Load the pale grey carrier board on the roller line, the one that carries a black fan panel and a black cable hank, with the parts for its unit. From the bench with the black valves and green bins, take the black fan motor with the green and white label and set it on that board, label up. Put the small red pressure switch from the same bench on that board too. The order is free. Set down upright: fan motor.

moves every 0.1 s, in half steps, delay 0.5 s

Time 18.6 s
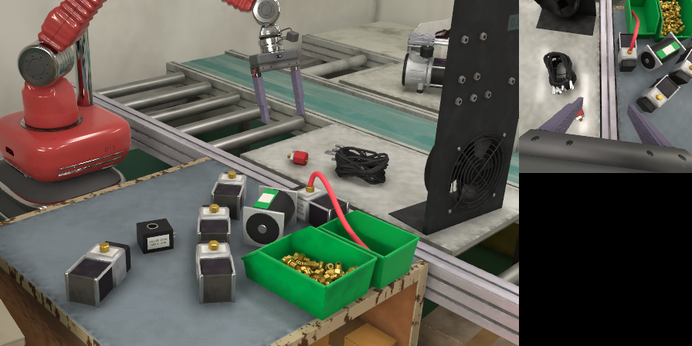C524 R522668705519594471415500447105

R492498412497538499500
R491498412497536499500
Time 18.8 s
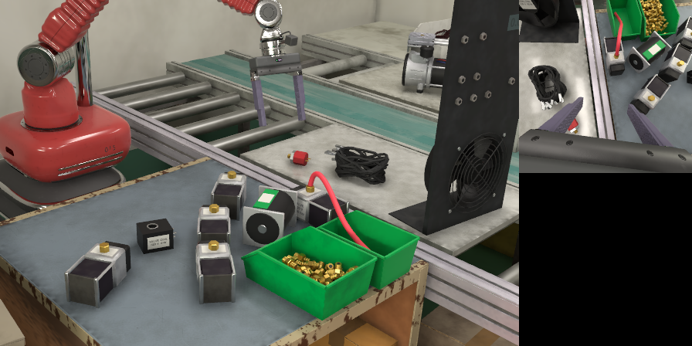C524 R520668693514593467407500462105

R490498411498536501500
R490504406498536501500
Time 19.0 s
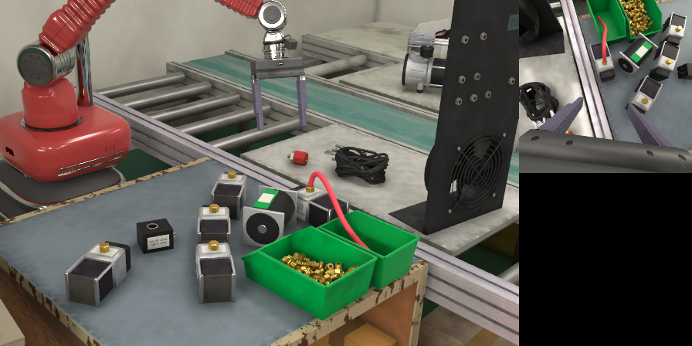C524 R520668685510593466404500472105

R491512404497534499500
R491526404497528499500
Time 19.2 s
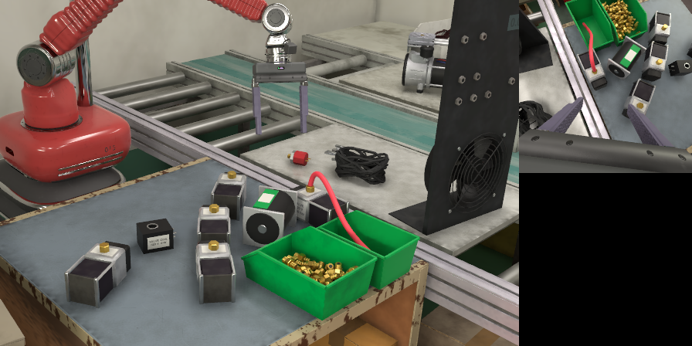C524 R519668676505593464401500486105

R490540411498520501500
R491544435498510501500
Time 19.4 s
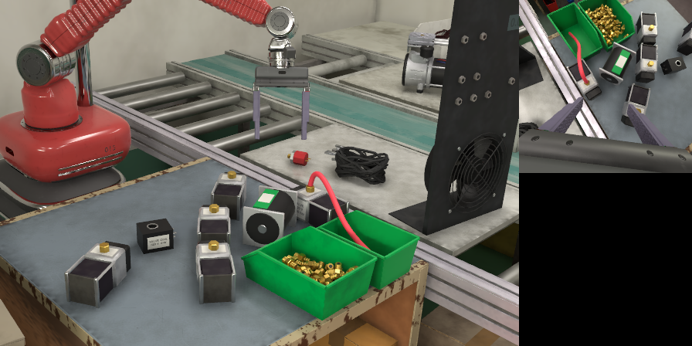C524 R518668664499593463400500502105

R493536461497504499500
R496520484
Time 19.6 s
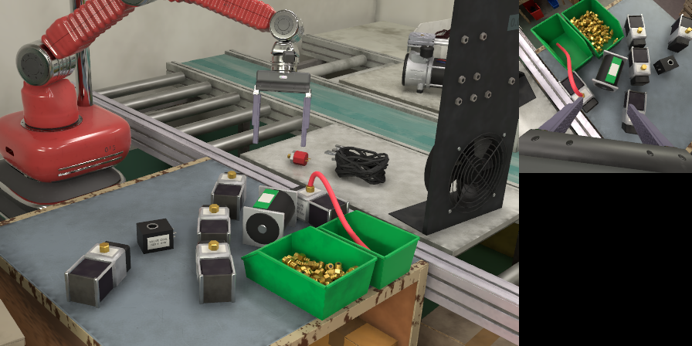C524 R517668656495593464401500513105

R498508496
hold
